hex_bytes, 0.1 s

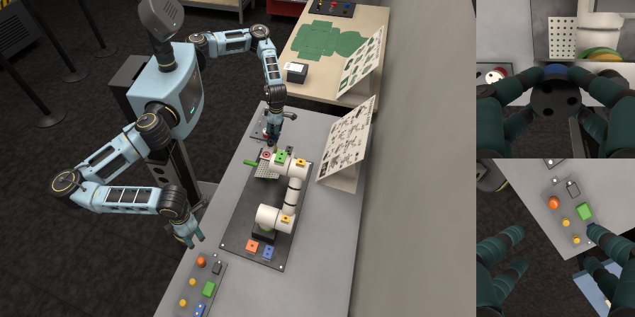R -204 821 325, 1 100 0, 61 0 -79, 58, tips 18 -37 131, 19 37 131, -19 37 131, -19 -37 131. L 114 917 841, 1 100 0, -36 0 -93, 20, tips 19 18 129, 19 -18 129, -19 -18 129, -19 19 130. Base. Camera 1896, -5 80 60, 100 6 0

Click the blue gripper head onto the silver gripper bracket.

8008008008008008007AF8008008008008008008008008008008008007FC800815800800800F44800800800800800800800800800800800800800800800
